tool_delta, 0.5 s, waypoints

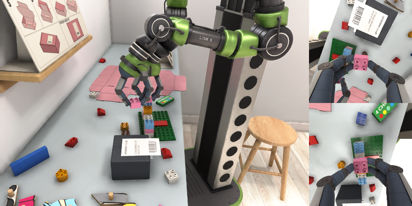R -12 412 759, 0 100 0, 99 0 12, 25, tips 0 -21 144, 12 21 146, -12 22 146. L -51 359 630, 0 100 0, -94 0 -35, 28, tips 0 23 145, 12 -22 146, -12 -22 147. Base. Camera 1281, 2 50 86, 100 -3 0

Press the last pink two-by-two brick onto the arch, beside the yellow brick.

R503498520497501501485t500526488i500477492m500479492 L500500500500500500485t500496499i500503499m500503499 B500500500
